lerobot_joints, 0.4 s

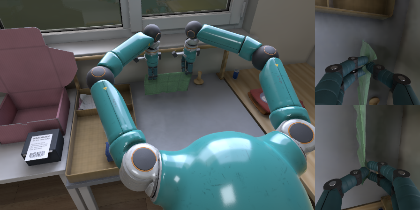R joints 140 46 -83 68 97 -92 54, 654 -73 137, 20 -1 -98, 98 -1 20, 0, tips 0 -6 143, 12 7 145, -12 6 145. L joints 137 51 -78 72 -85 93 52, 653 106 138, 20 0 -98, 98 1 20, 0, tips 0 6 143, 12 -7 145, -12 -7 146. Torso joints 264. Base. Camera -226 253 721, 74 -15 -65, -20 -98 0
{"right_j1.pos": 139.9, "right_j2.pos": 46.0, "right_j3.pos": -82.8, "right_j4.pos": 68.2, "right_j5.pos": 97.5, "right_j6.pos": -91.6, "right_j7.pos": 53.6, "right_grip.pos": 0, "right_thumb_x.pos": 0.0, "right_thumb_y.pos": -6.1, "right_thumb_z.pos": 142.8, "right_index_x.pos": 11.5, "right_index_y.pos": 7.3, "right_index_z.pos": 145.0, "right_middle_x.pos": -11.5, "right_middle_y.pos": 6.3, "right_middle_z.pos": 145.0, "left_j1.pos": 136.5, "left_j2.pos": 51.3, "left_j3.pos": -78.0, "left_j4.pos": 72.3, "left_j5.pos": -85.0, "left_j6.pos": 93.3, "left_j7.pos": 51.8, "left_grip.pos": 0, "left_thumb_x.pos": 0.0, "left_thumb_y.pos": 5.7, "left_thumb_z.pos": 143.4, "left_index_x.pos": 11.5, "left_index_y.pos": -6.8, "left_index_z.pos": 145.3, "left_middle_x.pos": -11.5, "left_middle_y.pos": -7.2, "left_middle_z.pos": 145.8, "t1.pos": 264.4, "forward.pos": 0.0, "left.pos": 0.0, "turn_left.pos": 0.0}

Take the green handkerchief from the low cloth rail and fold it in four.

{"right_j1.pos": 139.4, "right_j2.pos": 46.2, "right_j3.pos": -82.9, "right_j4.pos": 68.7, "right_j5.pos": 96.5, "right_j6.pos": -90.6, "right_j7.pos": 53.7, "right_grip.pos": 0, "right_thumb_x.pos": 0.0, "right_thumb_y.pos": 0.3, "right_thumb_z.pos": 139.6, "right_index_x.pos": 11.5, "right_index_y.pos": 0.7, "right_index_z.pos": 142.1, "right_middle_x.pos": -11.5, "right_middle_y.pos": 0.8, "right_middle_z.pos": 142.5, "left_j1.pos": 136.1, "left_j2.pos": 51.2, "left_j3.pos": -78.1, "left_j4.pos": 72.0, "left_j5.pos": -85.5, "left_j6.pos": 92.7, "left_j7.pos": 51.5, "left_grip.pos": 0, "left_thumb_x.pos": 0.0, "left_thumb_y.pos": -2.0, "left_thumb_z.pos": 140.0, "left_index_x.pos": 11.5, "left_index_y.pos": 0.1, "left_index_z.pos": 142.3, "left_middle_x.pos": -11.5, "left_middle_y.pos": 0.1, "left_middle_z.pos": 142.8, "t1.pos": 264.5, "forward.pos": 0.0, "left.pos": 0.2, "turn_left.pos": 0.0}
